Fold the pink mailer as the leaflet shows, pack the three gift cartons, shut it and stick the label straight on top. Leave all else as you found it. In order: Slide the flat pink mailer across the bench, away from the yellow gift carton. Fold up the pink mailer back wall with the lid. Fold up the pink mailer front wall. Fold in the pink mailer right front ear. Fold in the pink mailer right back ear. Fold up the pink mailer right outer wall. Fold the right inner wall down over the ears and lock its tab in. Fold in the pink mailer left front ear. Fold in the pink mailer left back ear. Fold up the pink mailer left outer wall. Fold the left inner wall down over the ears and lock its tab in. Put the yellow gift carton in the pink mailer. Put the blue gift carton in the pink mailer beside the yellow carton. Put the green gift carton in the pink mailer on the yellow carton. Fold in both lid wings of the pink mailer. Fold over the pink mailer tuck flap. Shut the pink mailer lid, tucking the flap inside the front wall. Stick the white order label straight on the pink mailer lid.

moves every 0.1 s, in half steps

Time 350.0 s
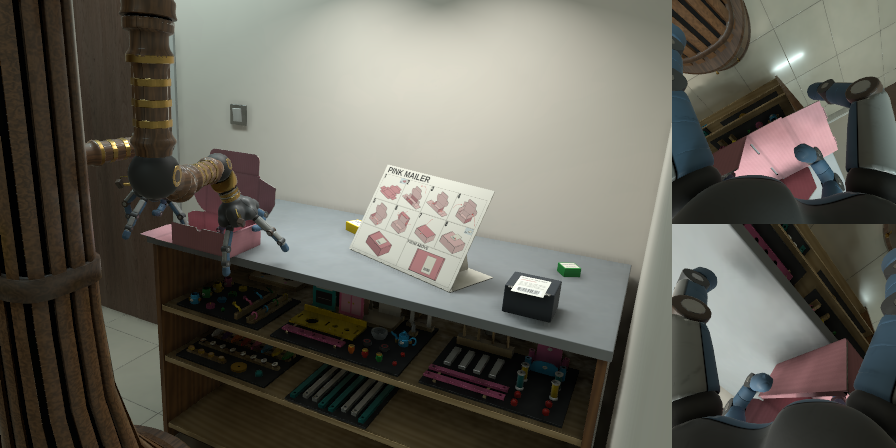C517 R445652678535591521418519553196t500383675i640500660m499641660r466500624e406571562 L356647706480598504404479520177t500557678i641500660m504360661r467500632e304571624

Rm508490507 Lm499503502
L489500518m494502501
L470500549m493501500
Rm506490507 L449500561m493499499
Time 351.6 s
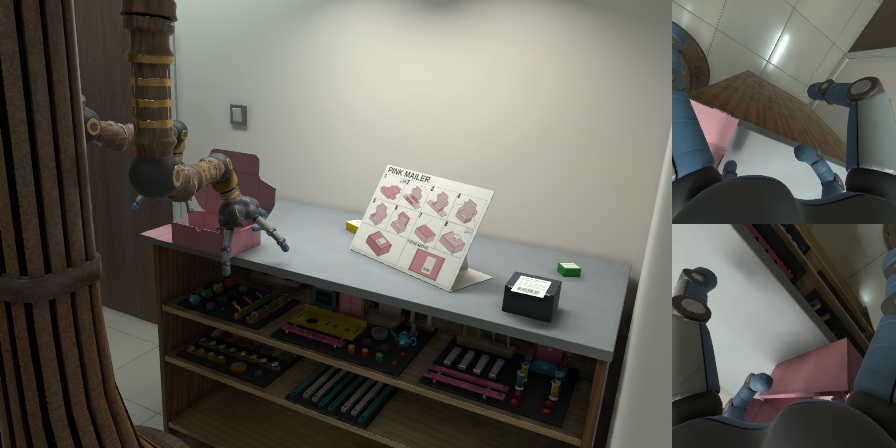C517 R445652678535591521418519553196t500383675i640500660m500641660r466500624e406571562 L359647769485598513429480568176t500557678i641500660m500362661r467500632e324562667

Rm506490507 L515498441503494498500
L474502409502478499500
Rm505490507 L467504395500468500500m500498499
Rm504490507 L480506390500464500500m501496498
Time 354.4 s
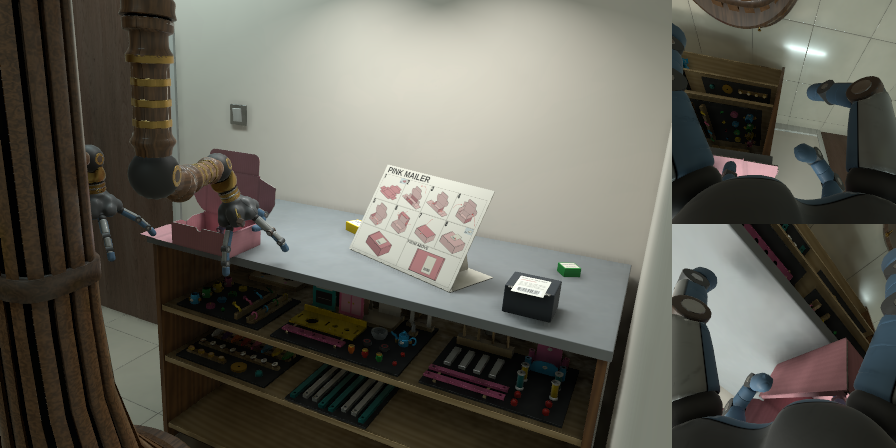C517 R445652678535591520418520554196t500383675i640500660m500641660r466500624e406571562 L329660686511599509412514455176t500556677i641500660m500360661r467500632e287564589

Rm505490507 L516576434518460471500
L526584449523464471500e477468442
L536588457524466468500
L534584463521468468500
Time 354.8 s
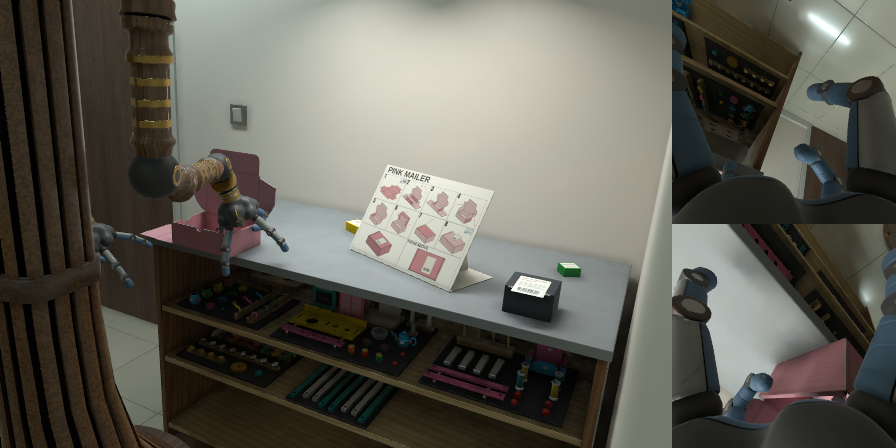C517 R445652678535591520418520554196t500383675i640500660m500642660r466500624e406571562 L336678675528591529434541436176t500556677i641500660m500360661r467500632e284557575

L520552478513480479500
L508518493
hold
hold
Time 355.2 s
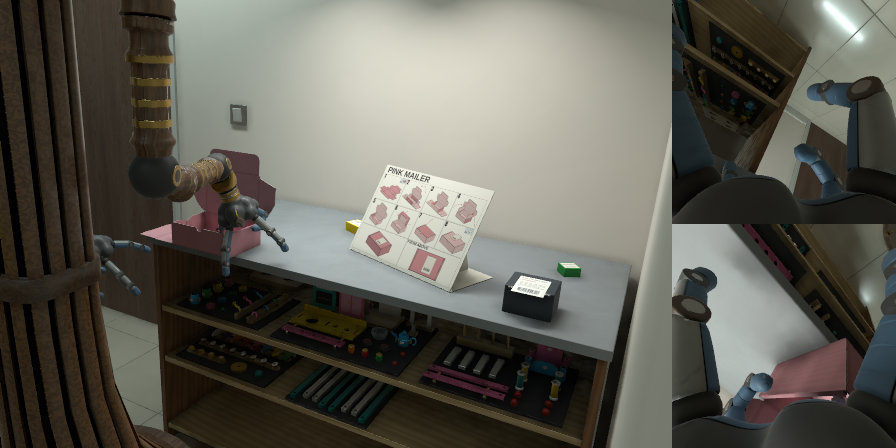C517 R445652678535591520418520554196t500383675i640500660m500642660r466500624e406571562 L338683673532588535441547435176t500556677i641500660m500360661r467500632e284556573

hold
hold
L500502504
hold
hold
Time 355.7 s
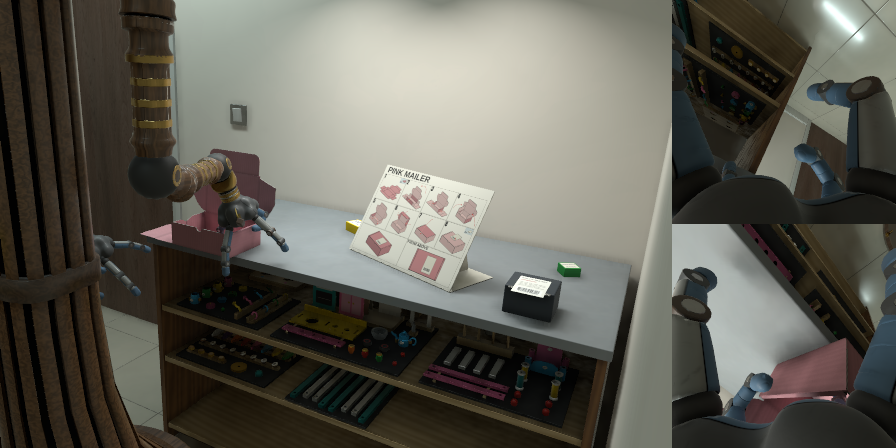C517 R445652678535591520418520554196t500383675i640500660m500642660r466500624e406571562 L338683673532588535441547435176t500556677i641500660m500360661r467500632e284556574

hold
L517502530
L532504558
L534494561
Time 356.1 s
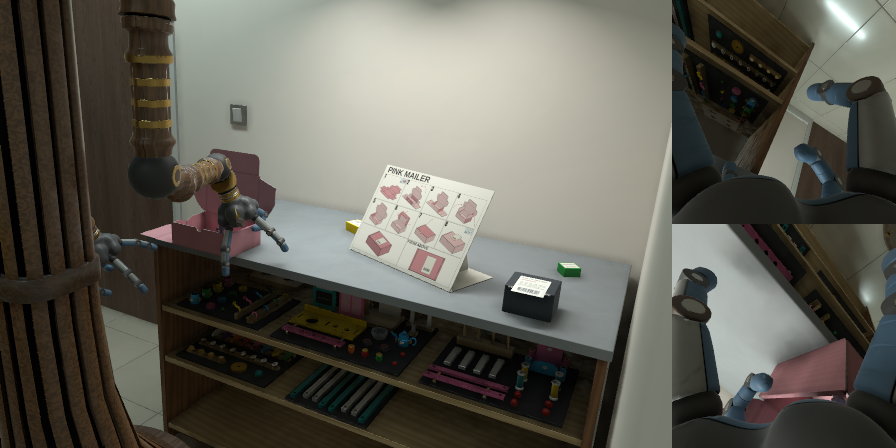C517 R445652678535591520418520554196t500383675i640500660m500642660r466500624e406571562 L342683681532588535441547435176t500556677i641500660m500360661r467500632e287559578

Rm506490507 L527480544498500501500e512514525
L516462525496500505500e504504507
L509448511494500506500
L509438509491504508500m500499499
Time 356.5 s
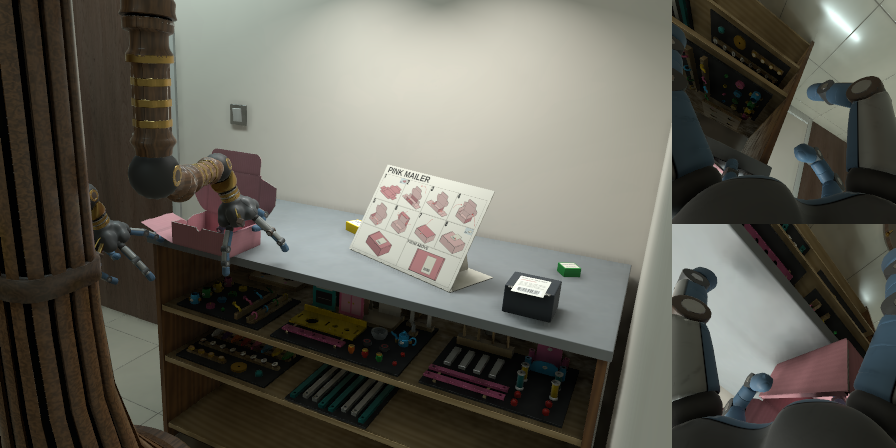C517 R445652678535591520418520554196t500383675i640500660m500642659r466500624e406571562 L345674685529591531439542433171t500556677i641500660m500365664r467500632e288560580

L513434516488508511500m501498498
Rm507490507 L510432526485518515500
L505434538485530518500m502493495
Rm508490507 L500438562487546518500t500501501m502490493
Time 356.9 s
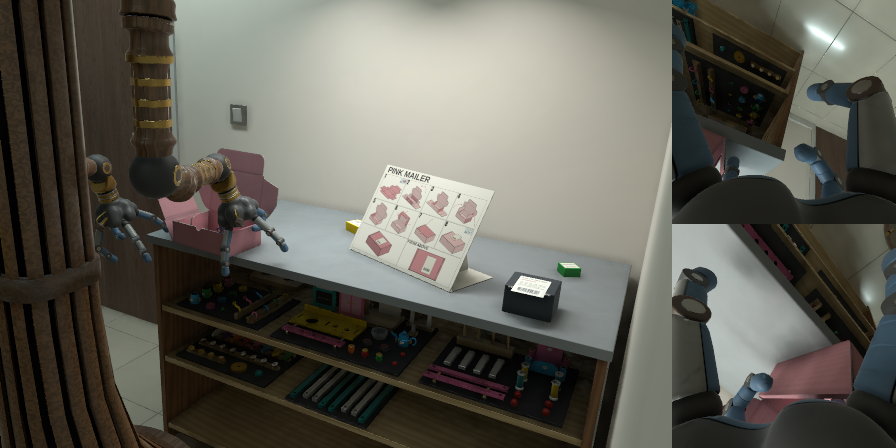C517 R445652678536591520419520555196t500383675i640500660m498643659r466500624e406571563 L346660691521596517423527442170t500556677i641500660m500366665r467500632e289563586

L497444582490560519500
L499460588499566519500m501493495
L504474589509566516500
L512478587515566515500m500495496
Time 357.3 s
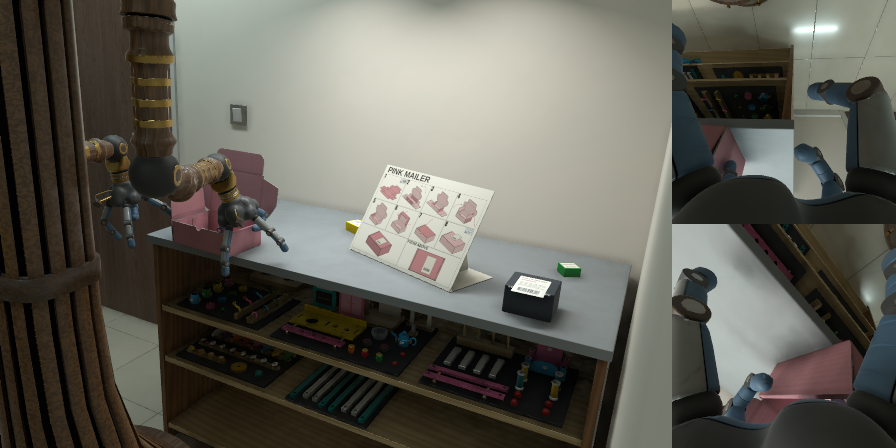C517 R445652678536591520419520555196t500383675i640500660m498643659r466500624e406571563 L346652710515598511402516486177t500557678i641500660m501361661r467500632e292569607

L517478580517562514500m500496497
L514488549512540509500m500497498
L509496516
hold
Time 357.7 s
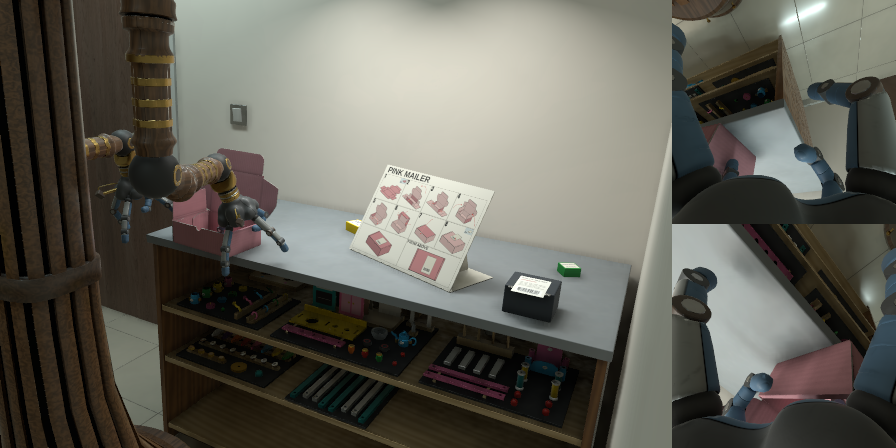C517 R445652678536591520419520555196t500383675i640500660m498643659r466500624e406571563 L347650720513598514401512510173t500557678i641500660m499364664r467500632e296571616

Lm502495496
Lm503495496
Lm504496497
Lm505496497
L497502504503506501500
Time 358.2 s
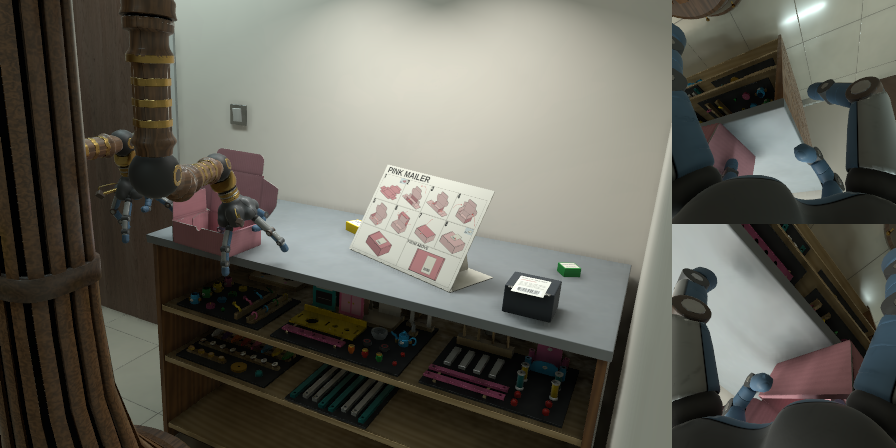C517 R445652678536591520419520555196t500383675i640500660m498643659r466500624e406571563 L348650720513598514401512510173t500557678i641500660m501364664r467500632e296571616

L476506539512522498500m504495496
L451510576523540496500
L443506591530546497500m499498498
L446500588530544497500m495499499
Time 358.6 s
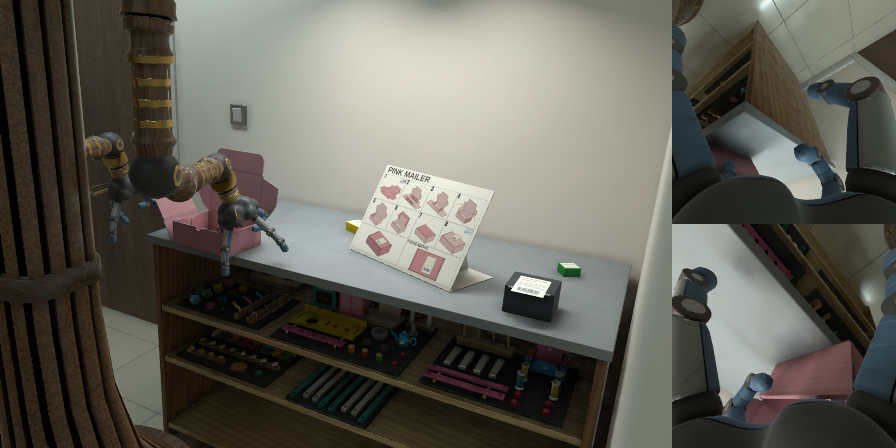C517 R445652678536591520419520555196t500383675i640500660m498643659r466500624e406571563 L339651737521594526408510539177t500557678i641500660m503360661r467500632e296571618

L466498554520526498500m496500500
L489498518509508500500
hold
hold
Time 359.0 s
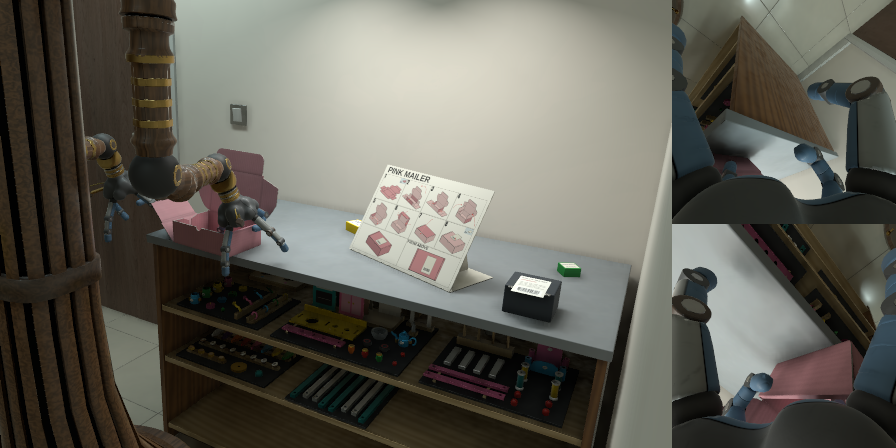C517 R445652678536591520419520555196t500383675i640500660m498643659r466500624e406571563 L336651741524592530412508546177t500557678i641500660m500360661r467500632e296571620

L499500498
hold
L499500498
L500498496
hold
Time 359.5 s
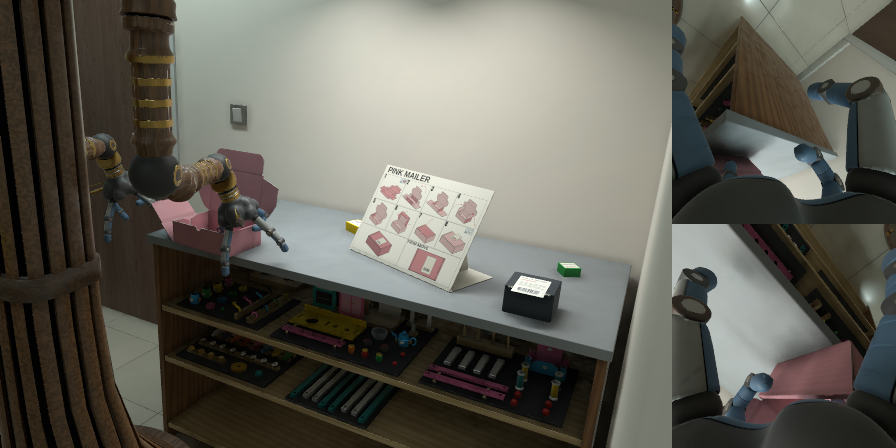C517 R445652678536591520419520555196t500383675i640500660m498643659r466500624e406571563 L336651741524592530412508546177t500557678i641500660m500360661r467500632e296571619

hold
hold
Lm500509506
Lm500511507
Lm500512508
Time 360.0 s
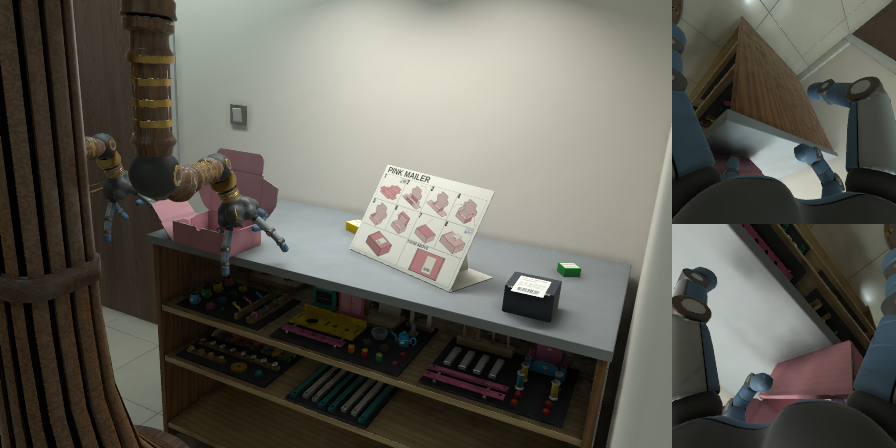C517 R445652678536591520419520555196t500383675i640500660m498643659r466500624e406571563 L336651741524592530412508546169t500557678i641500660m500368666r467500632e296571619

Lm500512507
Lm500512506
Lm500512506
Lm500512506
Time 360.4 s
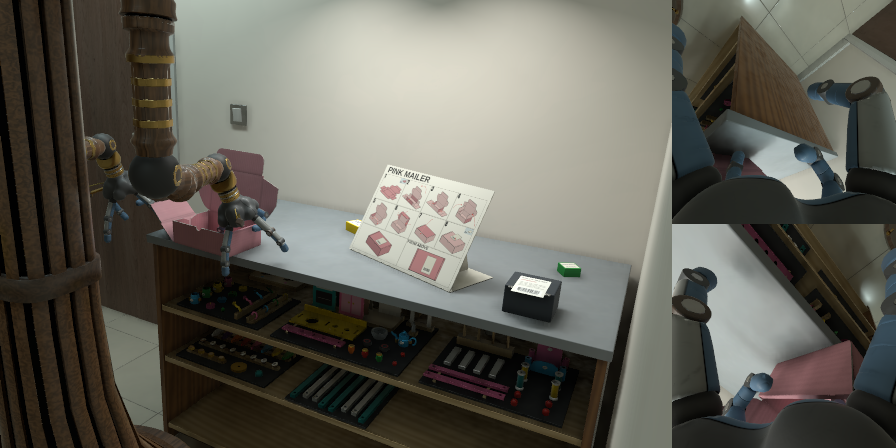C517 R445652678536591520419520555196t500383675i640500660m498643659r466500624e406571563 L336651741524592530412508546155t500557678i641500660m500382673r467500632e296571619

Lm500511505
Lm500512505
Lt500501500m500511504
Lm500510504
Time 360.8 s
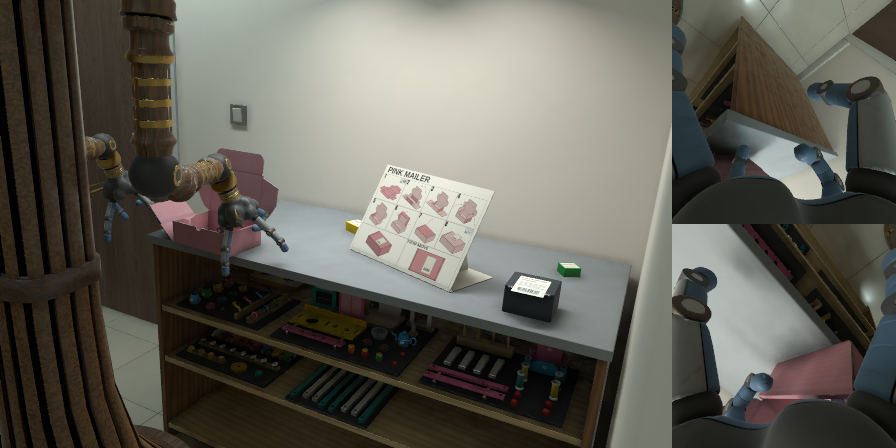C517 R445652678536591520419520555196t500383675i640500660m498643659r466500624e406571563 L336651741524592530412508546142t500557678i641500660m500395679r467500632e296571619

Lm500510503
L500498500499500498500t500501501m500509503
L504494500496502489500t500502501m500510503
L509490500490502478500m500508503
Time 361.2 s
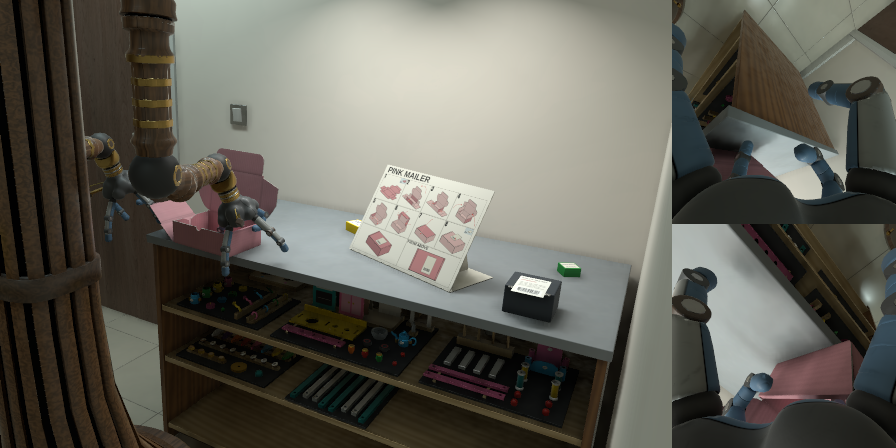C517 R445652678536591520419520555196t500383675i640500660m498643659r466500624e406571563 L337650741529592527413514547133t500559679i641500660m500406683r467500632e296571620

L512488500489502472500m500509503
L512488500489502472500m500509502
L510488501489502472500m500510502
L512488500489502472500m500510502
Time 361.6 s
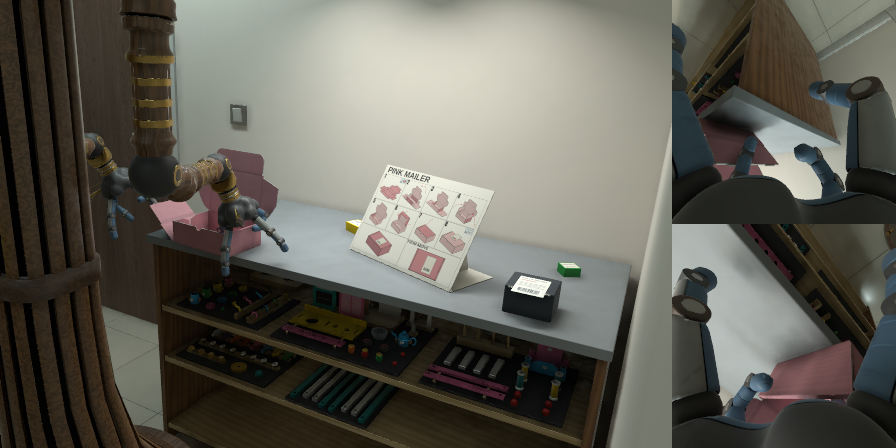C517 R445652678536591520419520555196t500383675i640500660m498643659r466500624e406571563 L340647741549585519419537545123t500560679i641500660m500417686r467500632e298571624

L512488500487502473500m500509502
L512490500487502473500m500509502
L512488500487502473500m500510501
L513488499489502472500m500510501
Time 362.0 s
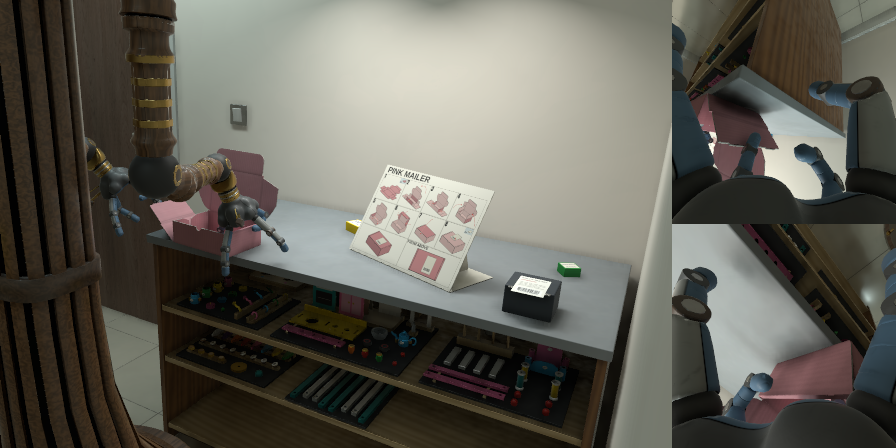C517 R445652678536591520419520555196t500383675i640500660m498643659r466500624e406571563 L344644741566574510429557542112t500560679i641500660m500428688r467500632e301571631

L513490499490504474500m500511501
L512490500488504475500m500510501
L512490500487502473500m500510500
L513490499488502475500m500510500
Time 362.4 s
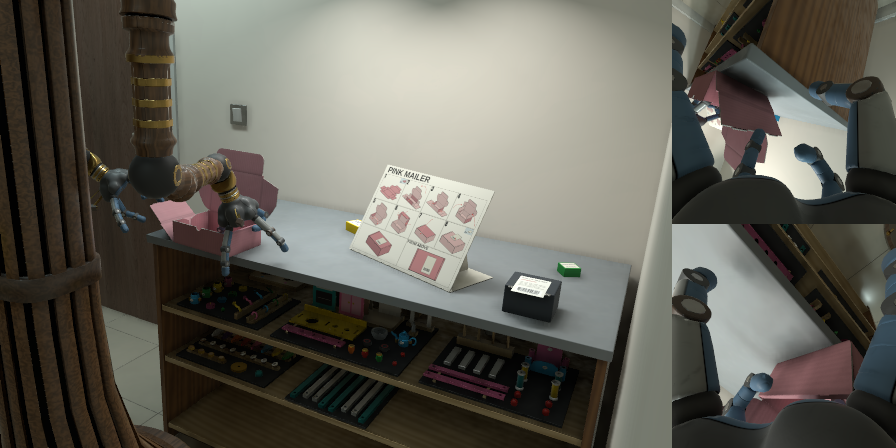C517 R445652678536591520419520555196t500383675i640500660m498643659r466500624e406571563 L347642741580560503443574537100t500560679i641500660m500440688r467500632e304571639

L509494500494502485500m500510500
Lm500509500
Lm500510500
Lm500510499
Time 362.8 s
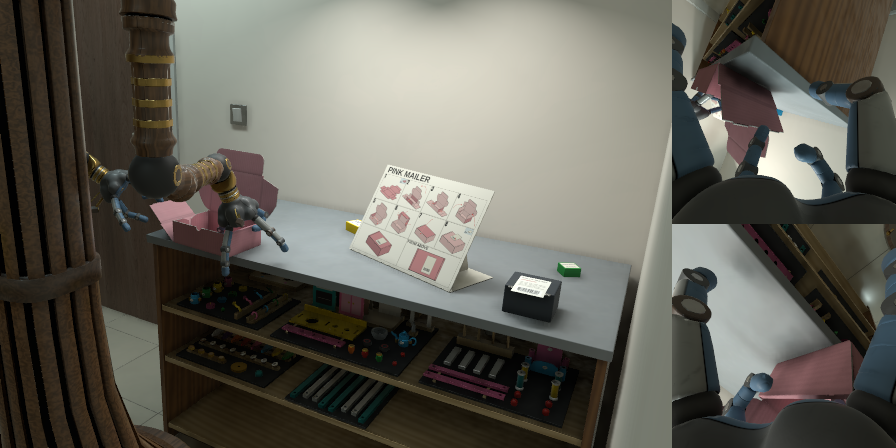C517 R445652678536591520419520555196t500383675i640500660m498643659r466500624e406571563 L348641741582557501447577536089t500560679i641500660m500451688r467500632e304570641

Lm500510499
Lm500510498
L502498499m500510499
Lm500509498
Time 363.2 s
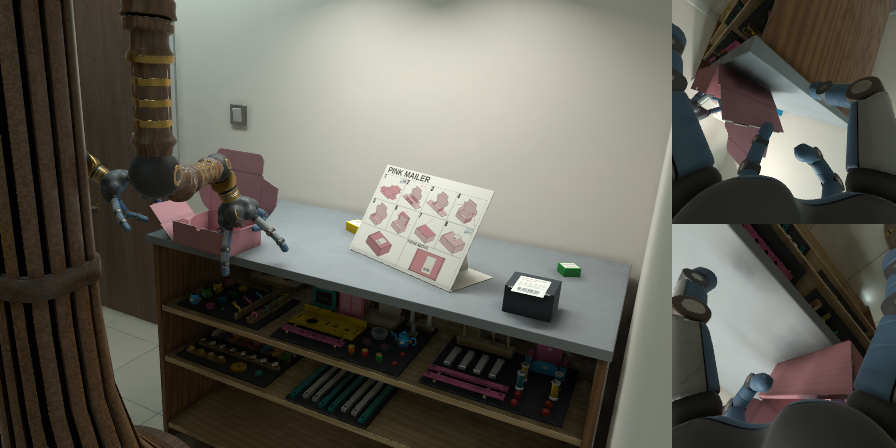C517 R445652678536591520419520555196t500383675i640500660m498643659r466500624e406571563 L348641741582557501447577536078t500560679i641500660m500462687r467500632e304570641

Lm500509498
Lm500510498
Lm500508498
Lm500508498
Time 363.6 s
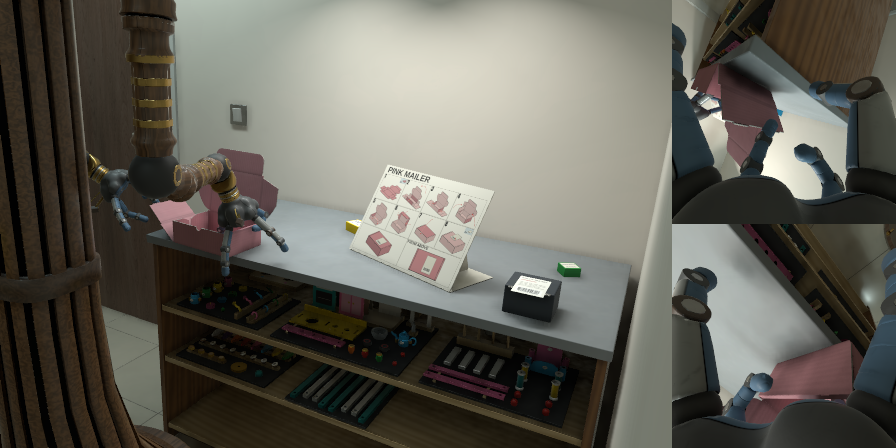C517 R445652678536591520419520555196t500383675i640500660m498643659r466500624e406571563 L348641741582557501447577536067t500560679i641500660m500473684r467500632e304570641

L503500496499500498500m500509498
L508500493m500508498
L510500490499500498500m500509497
L512500489m500509497
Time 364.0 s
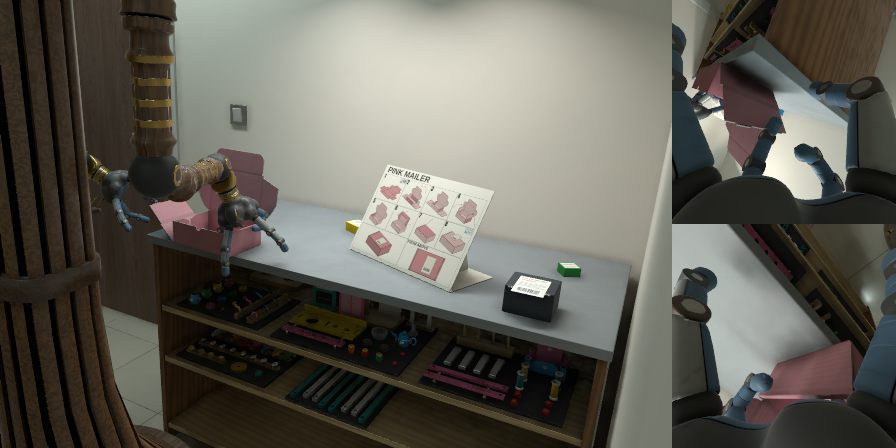C517 R445652678536591520419520555196t500383675i640500660m498643659r466500624e406571563 L349641739583556501448577535058t500560679i641500660m500482682r467500632e304571640

L512500489499498498500m500509497
L512502489498498497500
L512502489
L512500489499500498500
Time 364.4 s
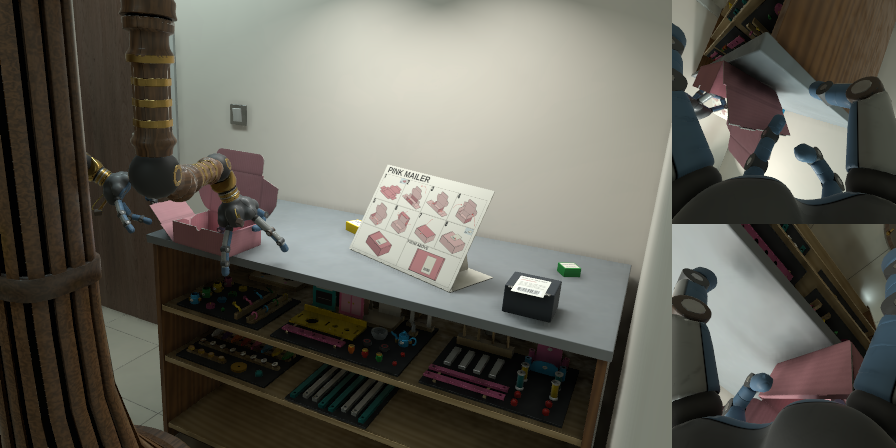C517 R445652678536591520419520555196t500383675i640500660m498643659r466500624e406571563 L352641737584555501448579534050t500560679i641500660m500490679r467500632e304571638

L521498484498500497500m500501499
L535494476497500495500
L544490468
L547484469498500497500
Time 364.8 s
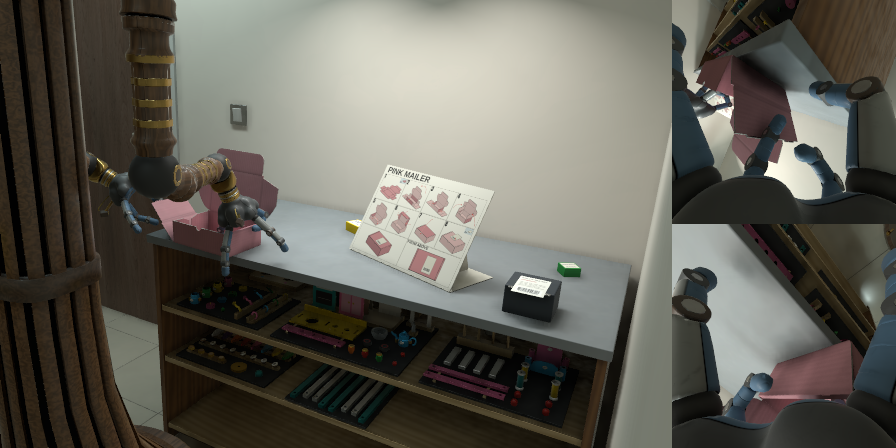C517 R445652678536591520419520555196t500383675i640500660m498643659r466500624e406571563 L360640731585553500450580533049t500560679i641500660m500491678r467500632e302571633

L548482466m501499501
L547480469m501498501
L547478469501500502500m502498502
L545476470m501498501
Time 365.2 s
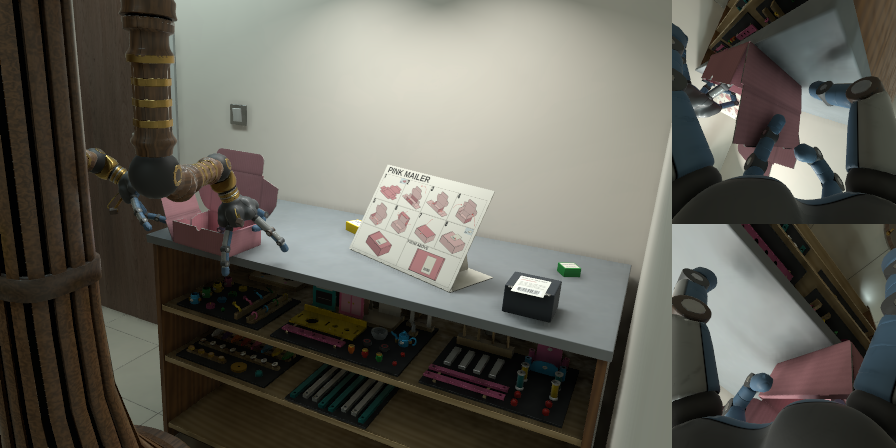C517 R445652678536591520419520555196t500383675i640500660m498643659r466500624e406571563 L370635725585553500450580532051t500560679i641500660m501489680r467500632e299571626

L545478470503500501500m500499500
L547480469504500503500m499500499
L547482469m498501499
L544486468m498500499
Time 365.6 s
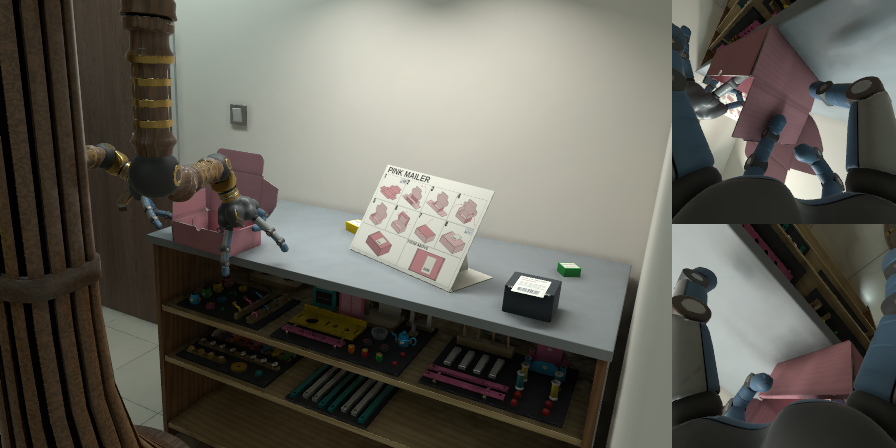C517 R445652678536591520419520555196t500383675i640500660m498643659r466500624e406571563 L381631718584554501448579534049t500560679i641500660m499491678r467500632e296571619

L543490471m499499500
L542496472500500500500m500497502
L536502475507500508500m503494504
L531508478514500522500m506491505
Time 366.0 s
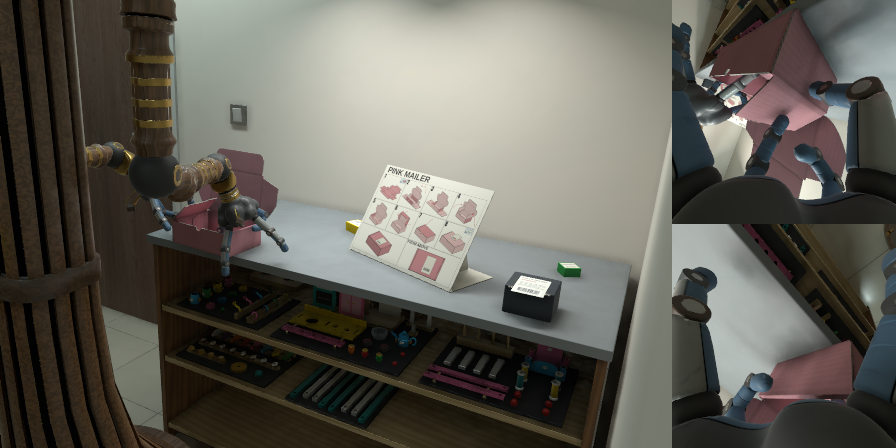C517 R445652678536591520419520555196t500383675i640500660m498643659r466500624e406571563 L389631713581558503445575536046t500560679i641500660m498494676r467500632e295571616

L526512481520500532500m509489505
L522514483522500536500m509489505
L522512486524500535500
L520514487522500536500m502497502
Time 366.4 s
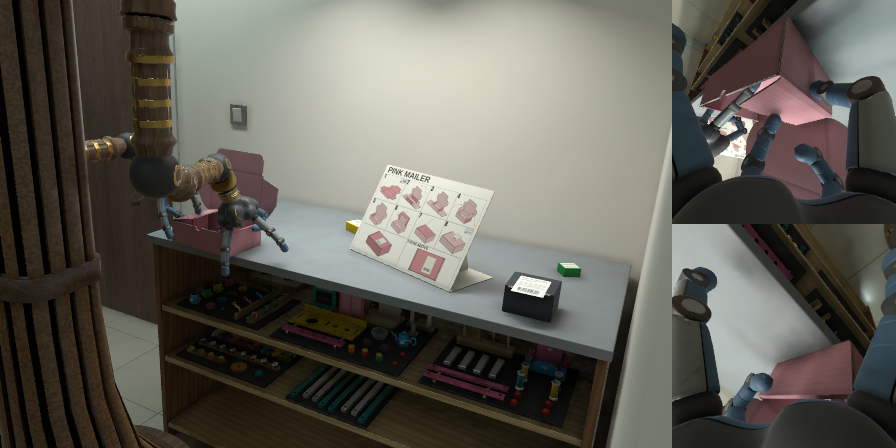C517 R445652678536591520419520555196t500383675i640500660m498643659r466500624e406571563 L393634710564576515428551547057t500561679i641500660m505485681r467500632e292570613

L516512488518500529500t500498500m496503500
L510506494t500496499m491506499
Lt500494499m491506498
Lt500490498m491509496
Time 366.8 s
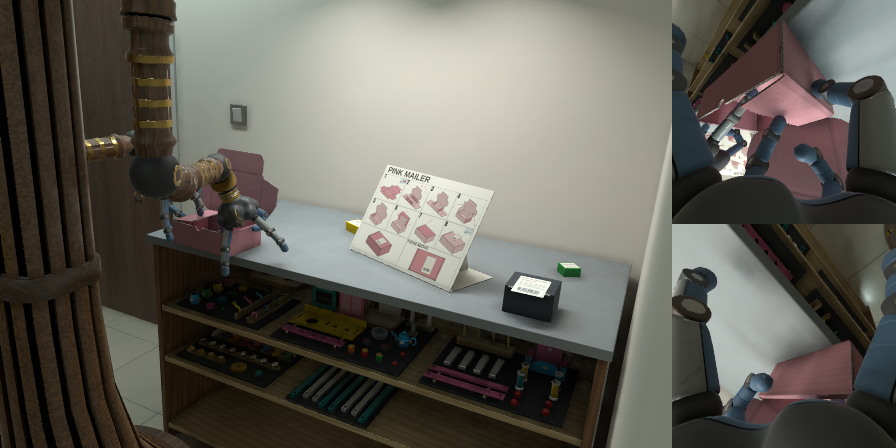C517 R445652678536591520419520555196t500383675i640500660m498643659r466500624e406571563 L394635709556580520424541550054t500563679i641500660m496490680r467500632e292570612

Lt500487498m496509495
hold
hold
L508512493509500516500
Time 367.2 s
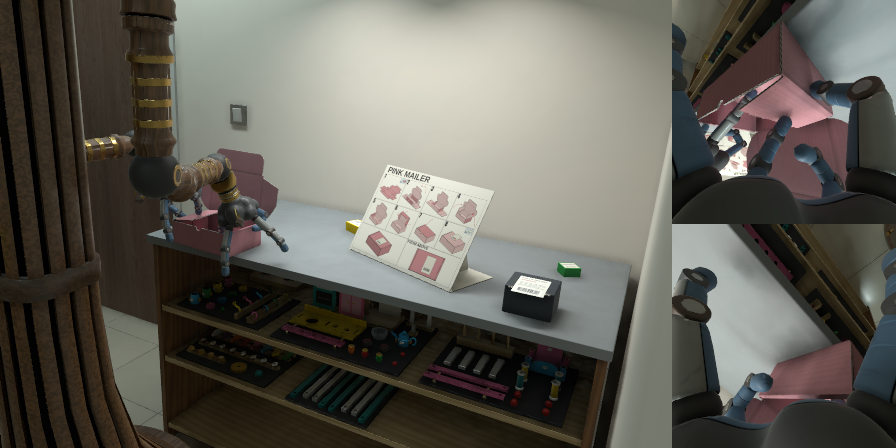C517 R445652678536591520419520555196t500383675i640500660m498643659r466500624e406571563 L393635709555581521423539550044t500560679i641500660m493496676r467500632e292570612

L513522490518500529500
L515524489521502534500t500501500m509492504
L515528489520502535500
L512532493519500533500
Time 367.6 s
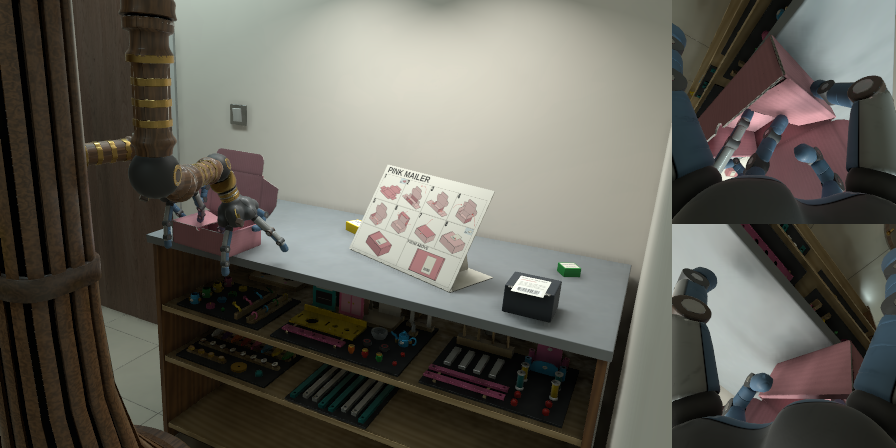C517 R445652678536591520419520555196t500383675i640500660m498643659r466500624e406571563 L395640708533588535417510555051t500563679i641500660m499492678r467500632e294570614

L505532497520500532500t500498500m509492503
L498534501518500529500t500494500m508492502
L493534504516500528500t500491500
L486532508515500526500
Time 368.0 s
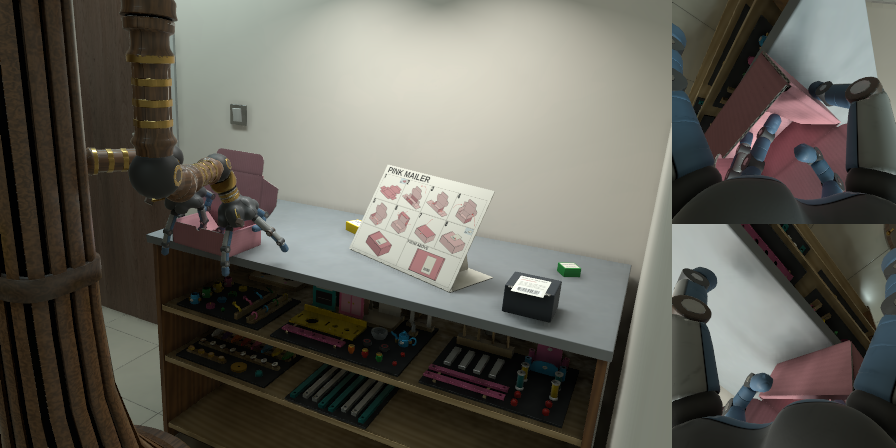C517 R445652678536591520419520555196t500383675i640500660m498643658r466500624e406571563 L394647709514587547418484555054t500558679i641500660m506484680r467500632e298571618

L484528509514500522500
L481522511512498518500t500504500m492506499
L479518512509498516500m491505499
L479512512507500512500m491505499
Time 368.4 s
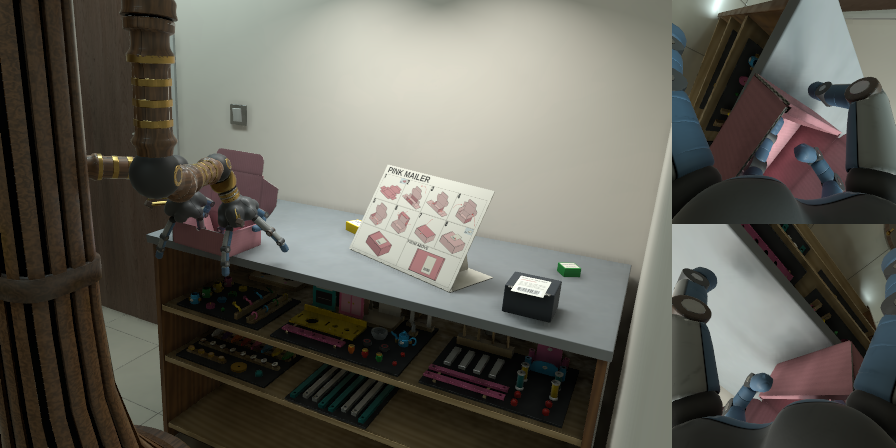C517 R445652678536591520419520555196t500383675i640500660m498643658r466500624e406571563 L390652712503584554421469552053t500559679i641500660m499487680r467500632e301571620

L480506513504500507500t500501500m492506498
Rm508490507 L487502510502500503500m495507498
L492502507m498508497
Lm502512494
Lm506512494
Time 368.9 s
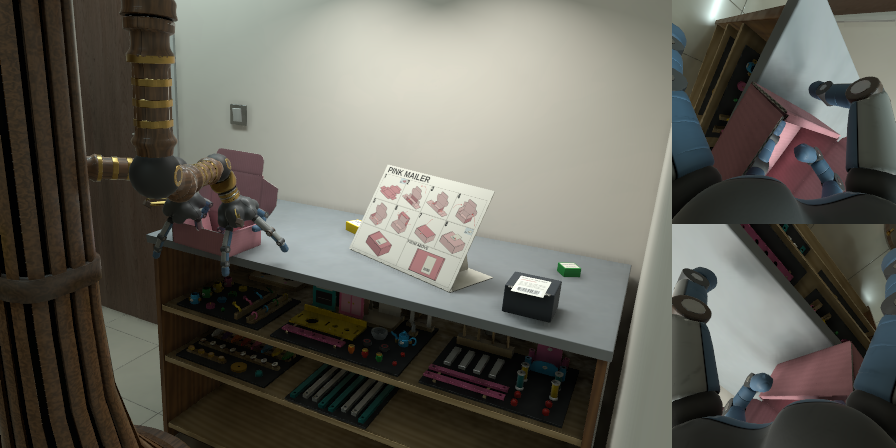C517 R445653678536591520419520555196t500383675i640500660m498644658r466500624e406571563 L389652712501583555422466553054t500560679i641500660m496486682r467500632e301571620

Lt500487500m506495501
Lt500493503m504495501
Lt500492503m503506497
Lt500492502m504512494
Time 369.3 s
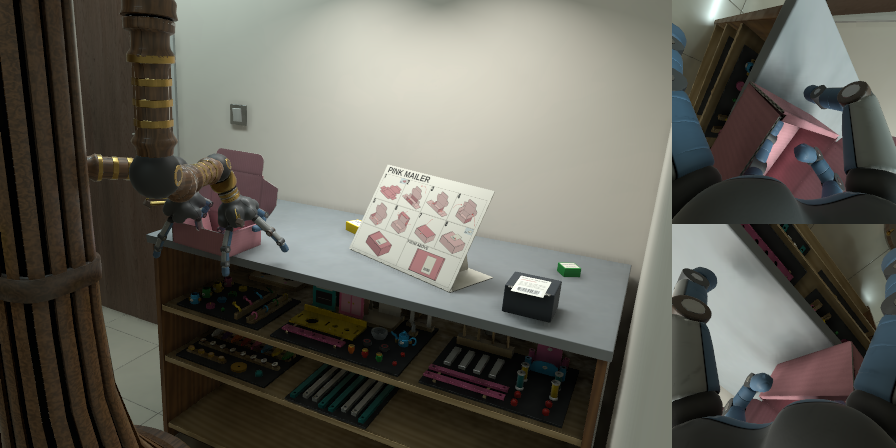C517 R445653678536591520419520555196t500383675i640500660m498644658r466500624e406571563 L389652713501583556422466552048t500551682i641500660m498484681r467500632e301571621

Lt500492502m505512494
Lt500492502m507512494
Lt500492501m508512494
Lt500492501m508512494
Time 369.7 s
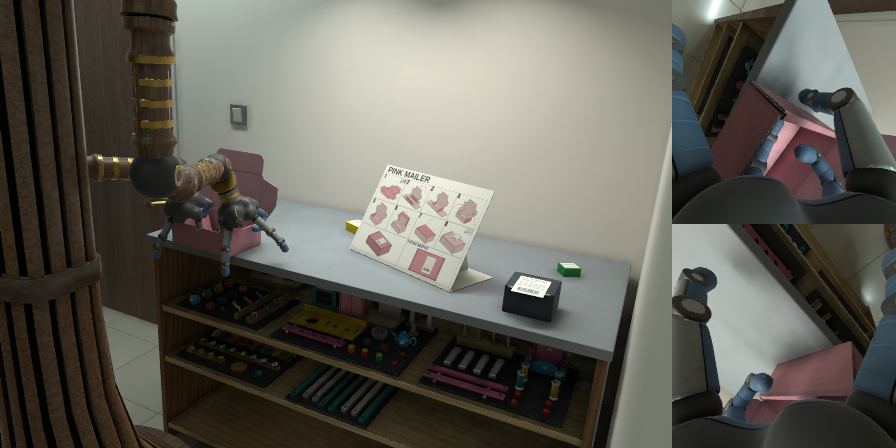C517 R445653678536591520419520555196t500383675i640500660m498644658r466500624e406571563 L389652713502583556422466552036t500541684i641500660m500486681r467500632e301571621

Lt500492501
Lt500492501m507512493
Rm508490508 Lt500490499m506512493
Lt500487497m505512493
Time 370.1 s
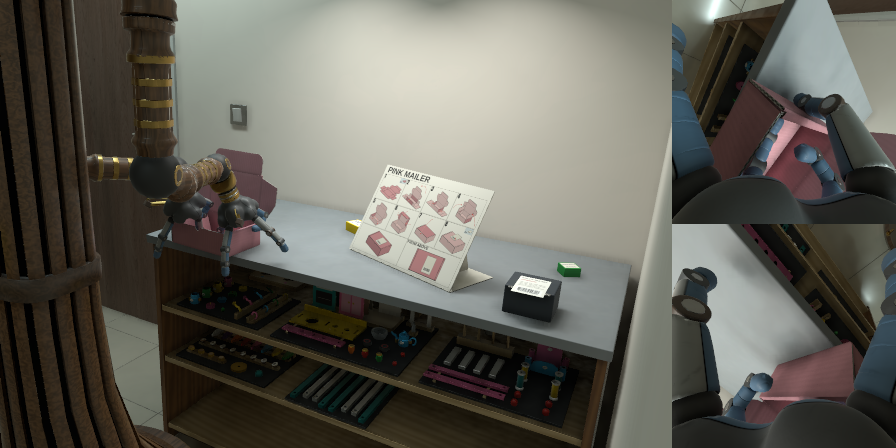C517 R445653678536591520419520555196t500383675i640500660m498645657r466500624e406571563 L389652713502583556422467552026t500532685i641500660m501487680r467500632e301571621

Rm508490508 Lt500486497m504511494
Rm507490508 Lt500486497m503512494
Lt500485496m502512494
Rm507490508 Lt500481493m500512494
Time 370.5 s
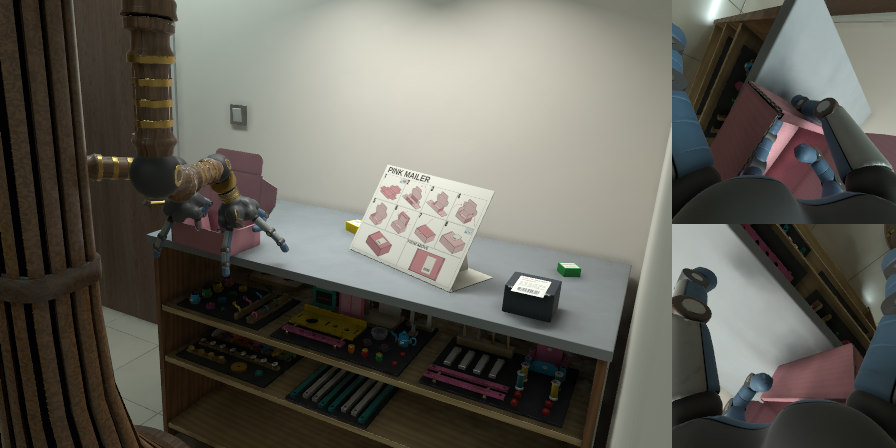C517 R445653678536591519419521555196t500383675i640500660m498647656r466500624e406571563 L388652713501583556422466552023t500528686i641500660m501485681r467500632e301571621

Lt500477490
Lt500476488
Lt500476488
Lt500476488
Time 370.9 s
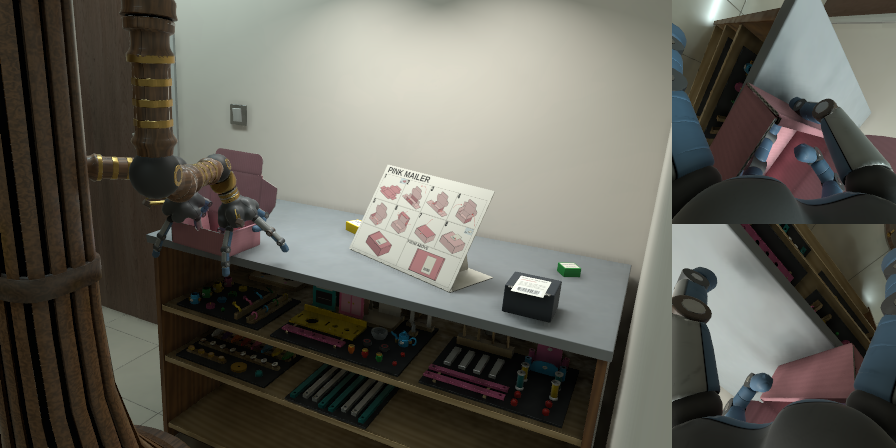C517 R445653678536591519419521555196t500383675i640500660m498647656r466500624e406571563 L388652714501583556422466552019t500524684i641500660m501486681r467500632e301571621

Lt500477487
L502504495500500500500t500477487
hold
hold
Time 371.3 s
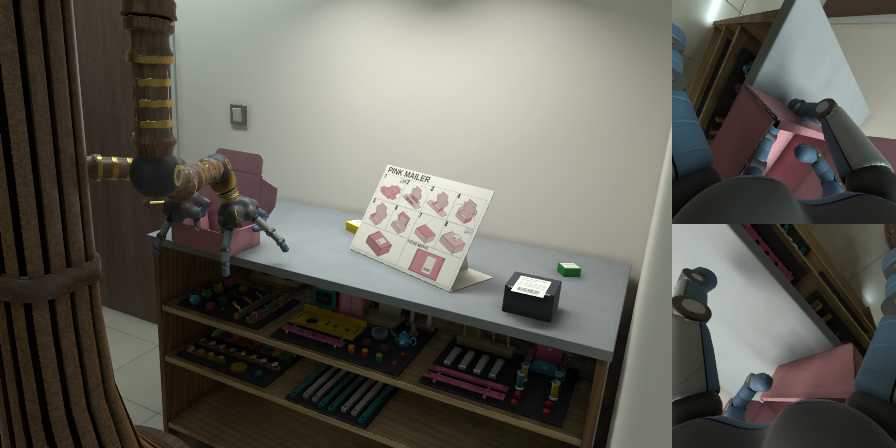C517 R445653678536591519419521555196t500383675i640500660m498646656r466500624e406571563 L387652714501583556421466552016t500522682i641500660m501487680r467500632e301571621

hold
hold
Lt500486495m499506497
Lm499512493
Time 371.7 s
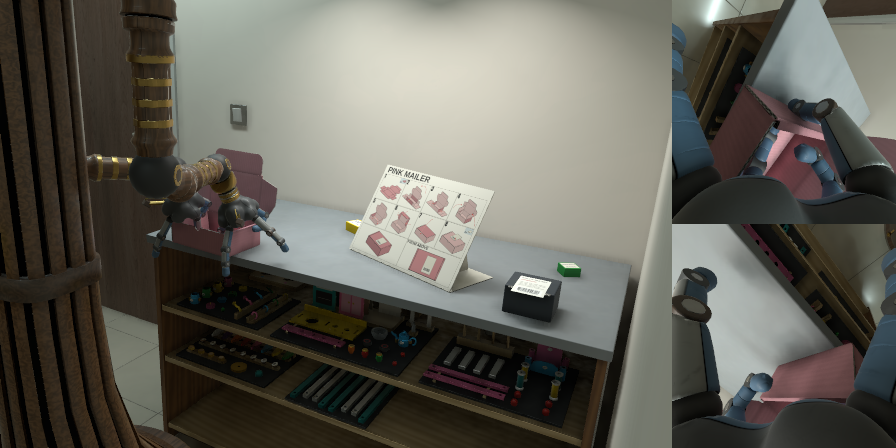C517 R445653678536591519419521555196t500383675i640500660m498646656r466500624e406571563 L387652714501583556421466552016t500522683i641500660m501487680r467500632e301571621

Lt500487496
Lt500484494
Lt500481491
Lt500477488
Lt500476487
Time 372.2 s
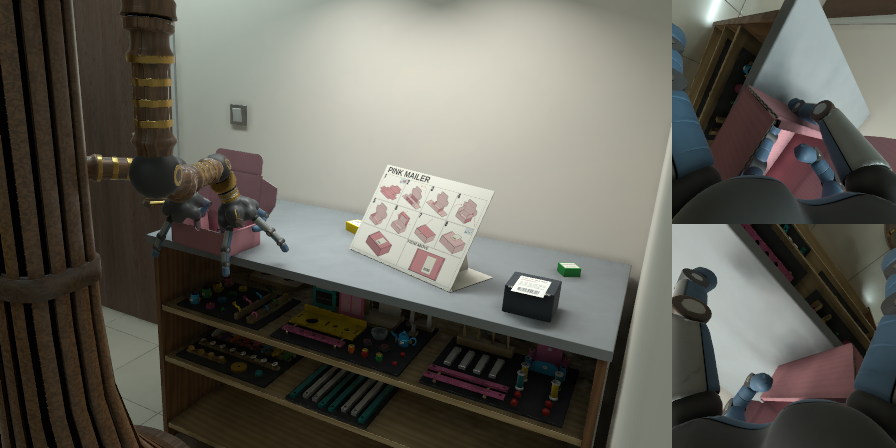C517 R445653678536591519419521555196t500383675i640500660m498646656r466500624e406571563 L387652714500583556421465551014t500522684i641500660m500488679r467500632e301571621

hold
hold
hold
hold
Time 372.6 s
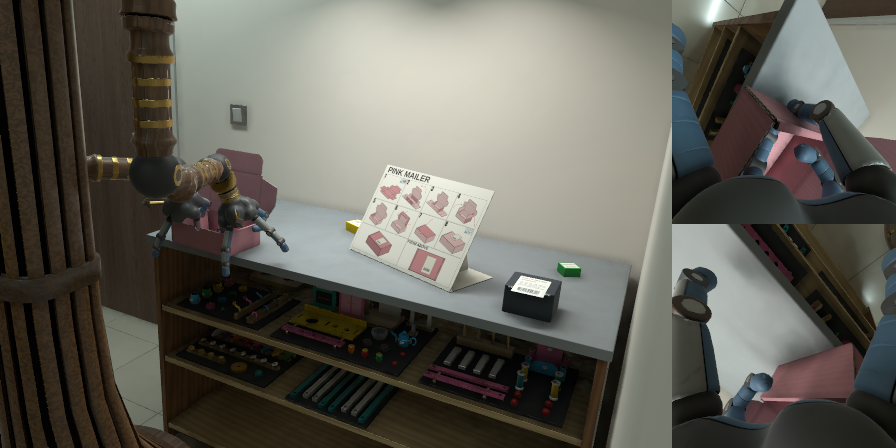C517 R445653678536591519419521555196t500383675i640500660m498646656r466500624e406571563 L387652714500583556421465551013t500520683i641500660m500488679r467500632e301571621

L506500490496500493500
L507498492493502488500
L505498493491502489500
L506496490490502487500
